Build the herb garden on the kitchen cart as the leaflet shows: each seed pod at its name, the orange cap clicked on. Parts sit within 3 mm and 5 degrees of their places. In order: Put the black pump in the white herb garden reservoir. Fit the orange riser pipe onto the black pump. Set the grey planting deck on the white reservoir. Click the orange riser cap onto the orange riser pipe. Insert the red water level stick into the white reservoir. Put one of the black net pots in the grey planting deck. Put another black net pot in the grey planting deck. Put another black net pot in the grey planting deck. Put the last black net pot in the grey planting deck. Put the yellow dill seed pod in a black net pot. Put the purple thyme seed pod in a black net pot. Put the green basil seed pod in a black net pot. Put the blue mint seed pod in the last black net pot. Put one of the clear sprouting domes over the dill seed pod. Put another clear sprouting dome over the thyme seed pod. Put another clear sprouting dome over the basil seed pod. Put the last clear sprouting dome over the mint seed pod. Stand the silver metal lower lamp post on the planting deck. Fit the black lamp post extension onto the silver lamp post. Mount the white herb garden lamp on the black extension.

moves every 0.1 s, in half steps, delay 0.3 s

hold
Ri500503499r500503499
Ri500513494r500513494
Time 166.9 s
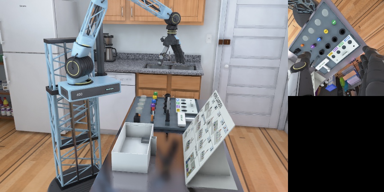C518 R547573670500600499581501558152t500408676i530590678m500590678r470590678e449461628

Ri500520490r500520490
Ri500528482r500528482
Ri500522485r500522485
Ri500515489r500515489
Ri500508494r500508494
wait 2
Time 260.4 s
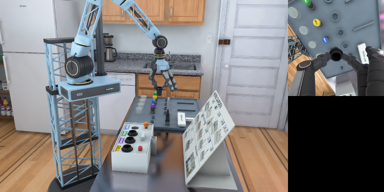C518 R526606635501600500586499448031t500473676i530598675m500527678r470605672e441458625

R461498390499500504500
R463498391i500499500r500497501
R464498390
R463500391
R463502391
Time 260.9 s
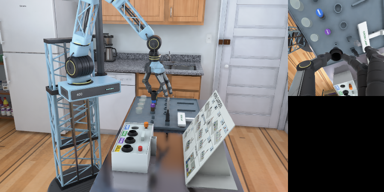C518 R516605606500600501586501448031t500473676i530595676m500526678r470597676e432457620

R463506391
R463508391499500502500
R463508391
R463510391499500502500
R465514392
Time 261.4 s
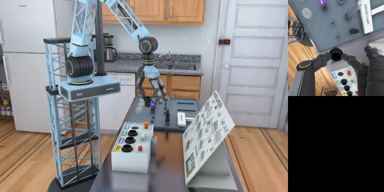C518 R506605578499600501586501448031t500473676i530595676m500526678r470595676e429457612

R463518394499500502500
R464524397
R469528410499502502500
R478532435
R489526465
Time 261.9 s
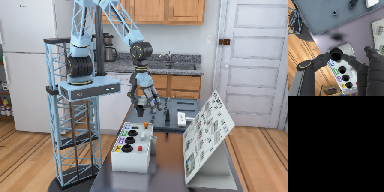C518 R497609550498600502586503448031t500473676i530595676m500526678r470595676e429461600

R495512486
hold
hold
hold
hold
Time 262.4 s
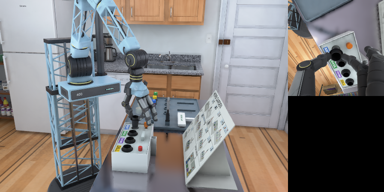C518 R491615535497600502585503448031t500473676i530595676m500526678r470595676e431465590

R499504502
R498512503499498502500
R499526502
R500536500500500500500e509514474
R500544500
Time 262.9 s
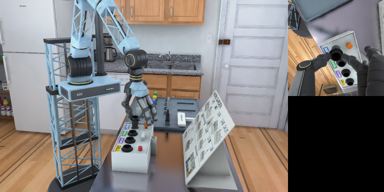C518 R491616536497600501585503448031t500473676i530595676m500526678r470595676e431465590

R498542499t500507498m500489497
R500530500t500502499m500496499
R502514501t500499500m500501500
R499504502
Rt500499500m500501500
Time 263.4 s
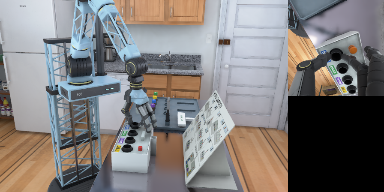C518 R491625536497600501585504448031t500473676i530595676m500527678r470595676e434469585

R500500500t500499500
Rt500497500m500503500
Rt500492500i500510495m500507500r500510495
Rt500493500i500519490m500508500r500519489
Rt500495500i500523486m500507500r500521488
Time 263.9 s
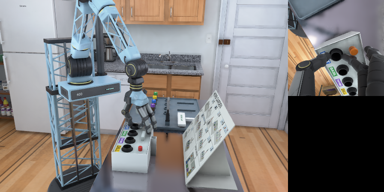C518 R491626536497600501585503448035t500470676i530595676m500528678r470595676e435469584

Rm500505500r500517490
R500484500i500511491m500500501r500516488
R500460500t500501500i500509492m500500501r500511491
R504446515500502500500t500502500m500496500
R509450539500504500500t500503500i500505496m500496499r500503498
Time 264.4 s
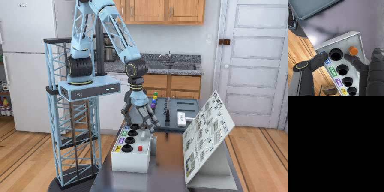C518 R491626536497600501585503448050t500464676i530616665m500537678r470615665e435469584

R517460569500506500500t500501500m500499500r500501499
R520468594498510499500t500501500m500499500
R525476608498512499500t500504499i500500499m500494499r500498502
R525482612500512497500t500501500i500501499m500498500r500501500
R525488612501512498500t500499500
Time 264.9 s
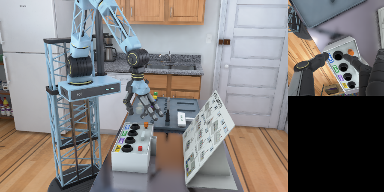C518 R494615546497600501584502445045t500466676i530623658m500534678r470624657e431464594

R524490614501512498500t500498500
R525492615501512498500
R525494615501512498500
R525496612500512500500
R525498612500512500500
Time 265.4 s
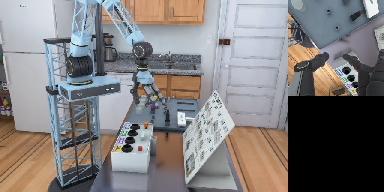C518 R500611575499600499577500436042t500466676i530625657m500532678r470624658e430458610

R526498613500512497500
R525500615500512497500
R522504615501512498500
R525506615501512498500
R525508615501512498500
